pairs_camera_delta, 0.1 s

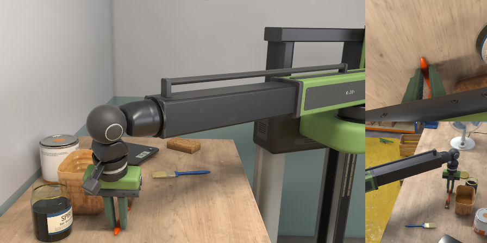R -144 224 799, -1 85 52, -100 -4 4, 14. Camera 1329, 2 -96 -27

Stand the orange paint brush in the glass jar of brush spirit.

position x=+0 y=-3 z=-1 grip=-14
